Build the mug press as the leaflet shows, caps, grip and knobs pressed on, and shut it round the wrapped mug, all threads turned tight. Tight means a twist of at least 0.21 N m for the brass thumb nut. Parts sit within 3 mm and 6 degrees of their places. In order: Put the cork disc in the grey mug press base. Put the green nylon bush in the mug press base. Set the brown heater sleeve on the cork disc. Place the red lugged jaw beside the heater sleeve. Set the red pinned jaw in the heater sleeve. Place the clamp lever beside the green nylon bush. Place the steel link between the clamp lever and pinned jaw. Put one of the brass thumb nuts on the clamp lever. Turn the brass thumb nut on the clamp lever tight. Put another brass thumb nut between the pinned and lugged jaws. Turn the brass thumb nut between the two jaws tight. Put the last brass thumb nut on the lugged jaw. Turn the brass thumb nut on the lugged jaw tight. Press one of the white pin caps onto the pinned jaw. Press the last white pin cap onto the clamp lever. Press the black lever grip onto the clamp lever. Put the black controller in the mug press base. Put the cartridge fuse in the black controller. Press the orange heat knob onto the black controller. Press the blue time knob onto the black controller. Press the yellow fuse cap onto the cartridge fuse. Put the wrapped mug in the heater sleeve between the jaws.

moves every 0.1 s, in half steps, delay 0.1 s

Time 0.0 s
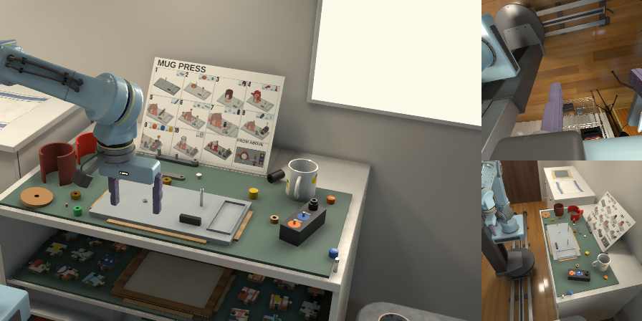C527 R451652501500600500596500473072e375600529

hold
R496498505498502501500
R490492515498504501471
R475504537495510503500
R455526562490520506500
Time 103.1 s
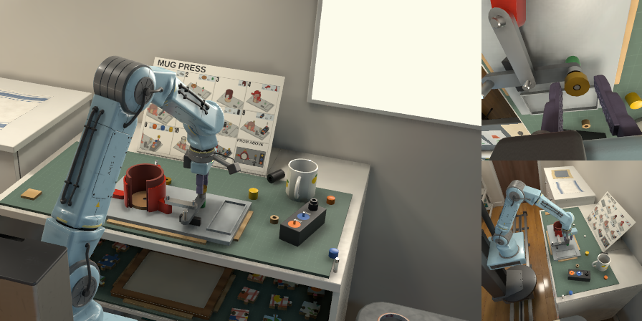C527 R486702602500600501518499598036e449610543

R497500502500532500500
R493500504500560500500
R490500503498586501500
R489500504498602501500
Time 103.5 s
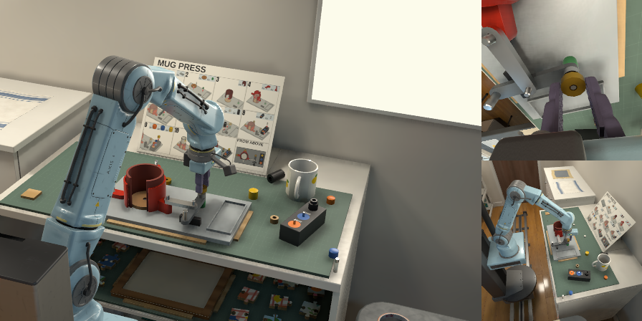C527 R485702603500600501554499584026e448610545

R491500508498610501500
R492500509497610499495
R494500510497608499500
R497500511498604501500
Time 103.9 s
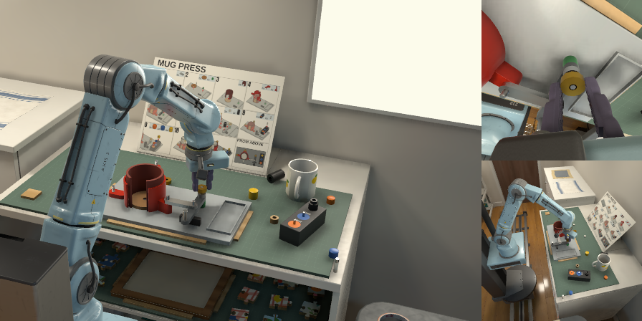C527 R483703605500600501596500527026e444611547

R500500509500582500500
R501500506500556500500
R502498503500540500500
R502498503500536500500
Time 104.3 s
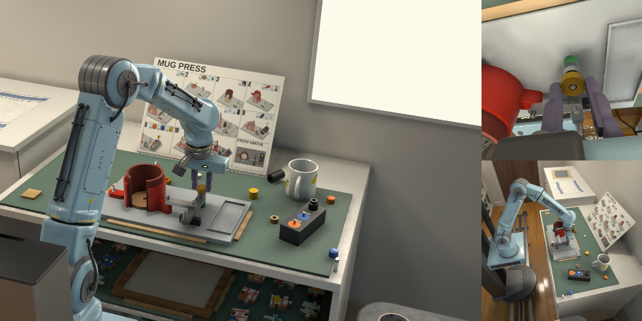C527 R483703607500600501595500470025e440612551

R502498503500538500500
R505498504500538500500
R506498506500562500500e483508519
R509498508500592500500e476510527
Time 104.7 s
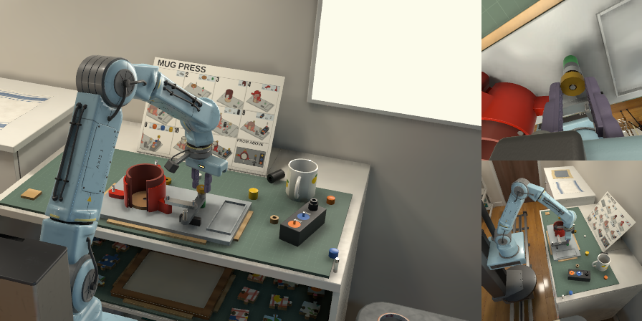C527 R483703608500600501579501439025e438613554

R513498507500610500500
R515498506500614500500
R517498502498616501500
R518498499498616501500
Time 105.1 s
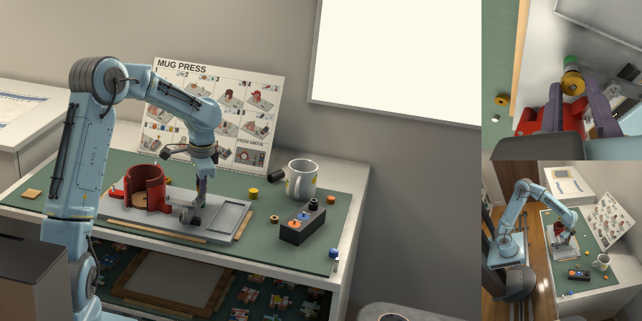C527 R485703609500600502518502402025e434615558

R516498496500614500500
R517496493499612498500
R513496490499596498500
R511496491499574498500
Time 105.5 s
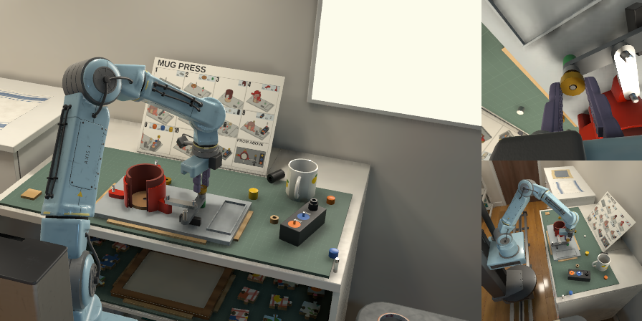C527 R488703608500600501432501426026e427619565

R507496492500544500500
hold
hold
R503496501499474498510
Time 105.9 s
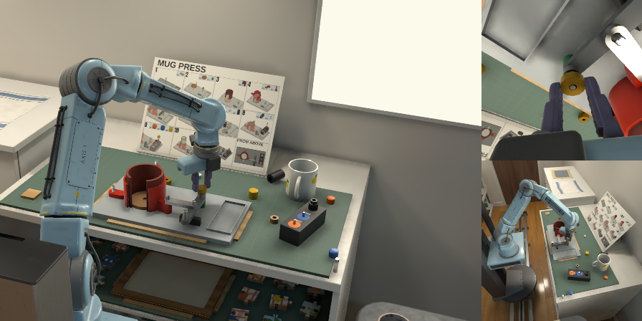C527 R488703608500600502419501441025e426620567

R503496505499444498500
R497500506498416501500
R488502507498396501500e522488478
R484500504499388498500
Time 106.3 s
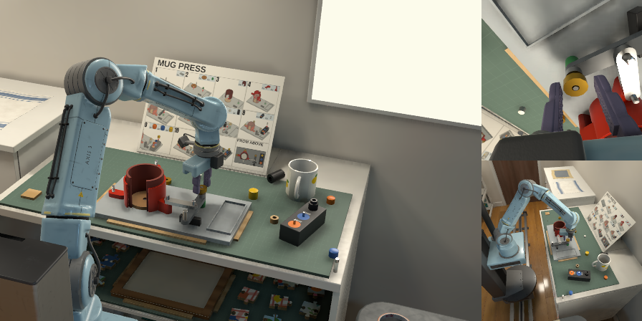C527 R488703609500600501455501411036e430618564

R483500503499384498500
R486500499500386500500
R485500494501386502500
R486500492500386500500
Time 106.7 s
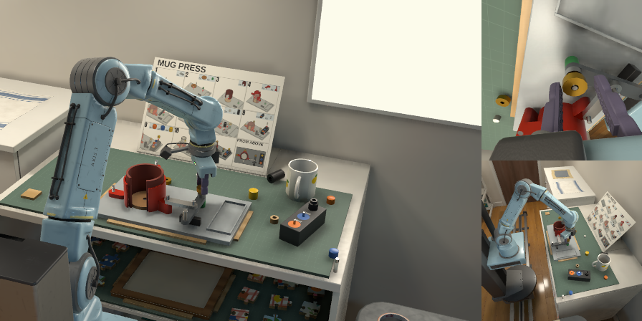C527 R485703609500600501538501408036e434615558

R487500489502384499500
R490502487502388499500
R494500485500388500500
R496500484500388500500
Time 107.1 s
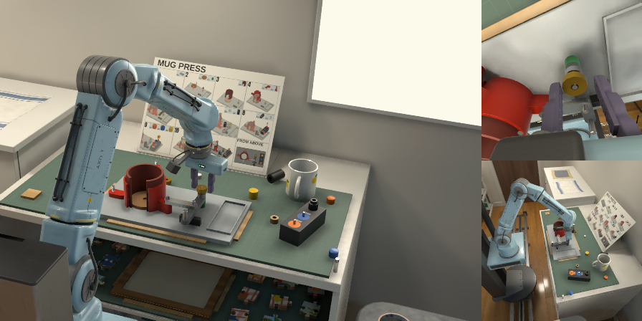C527 R482703606500600501598500479036e440611550

R500500484502390499500e516492480
R503500485502392499500e515494482
R504500486500392500500e520496482
R511500487500392500500e524498482
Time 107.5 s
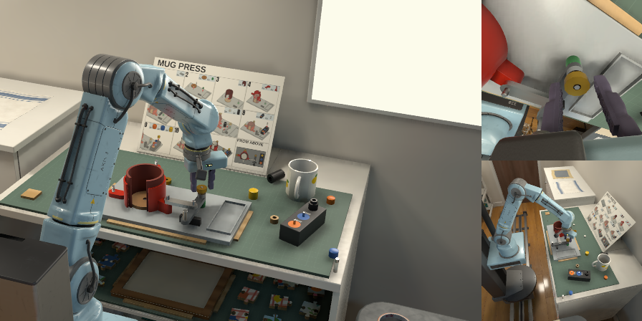C527 R482703604500600501587499549036e443610547

R513500490503396501500e523498485
R510500494503408501500
R510500497500424500500
R507500501500452500500
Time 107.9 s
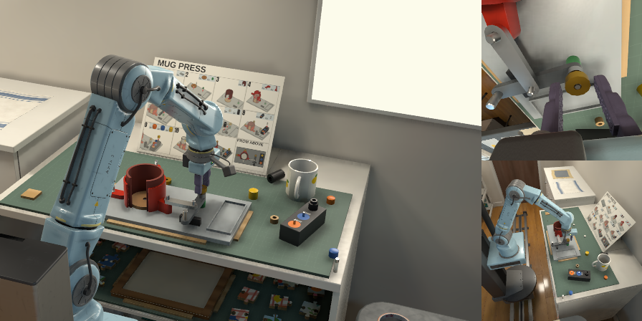C527 R485703602500600501532499595036e448610544

R505500504500480500487
R500500504500512500500
R495500503500542500500
R492500502500570500500
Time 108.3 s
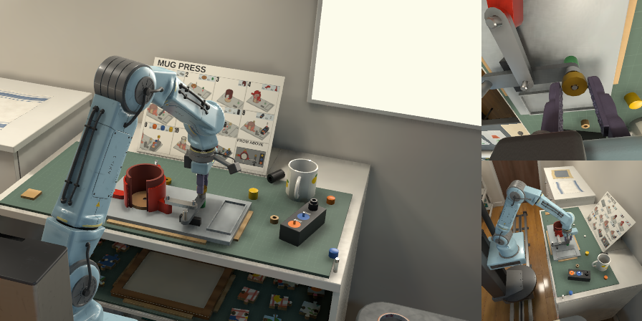C527 R486703603500600501525499597027e450610544

R490500503498596501494
R490500506498608501500
R491500508498610501500
R494500510498608501500
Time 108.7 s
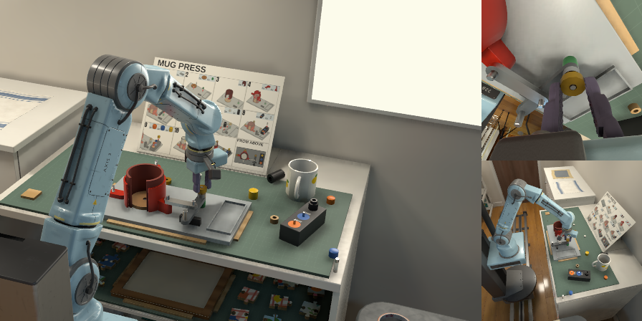C527 R484703604500600501588499548026e444610547

R497498511498608501500
R499498510498596501500
R500498509500572500500
R503498505500548500500
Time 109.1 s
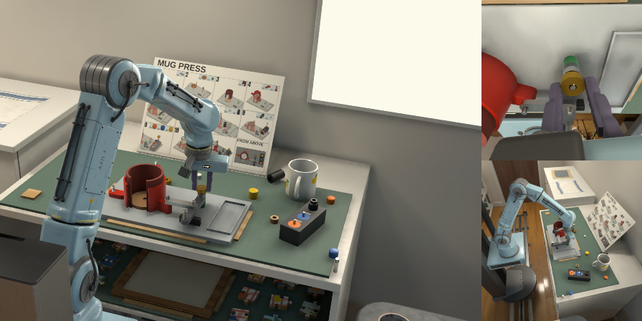C527 R483703606500600501599500486025e441611550

R502498503500538500500
R502498503500536500500
R505498504500538500500
R505498504500548500500
